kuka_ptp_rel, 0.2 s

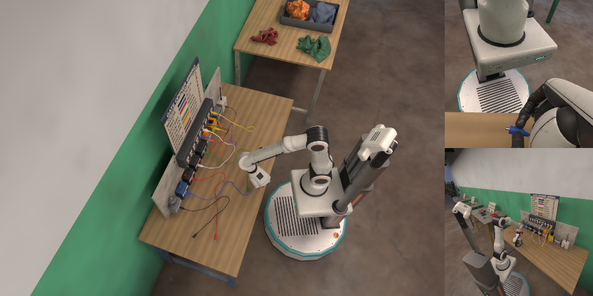R joints 7 8 125 -155 -82 70, 376 -81 52, 2 -43 -90, -65 68 -34, 0, tips 24 51 155, 27 79 157, 10 64 89, -14 60 80, -31 59 72. Torso joints 466. Base. Camera 560 721 1819, 2 -50 -87, -100 5 -5

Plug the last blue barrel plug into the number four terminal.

PTP_REL {A1 2.77, A2 -4.50, A3 1.83, A4 2.95, A5 8.02, A6 1.77}
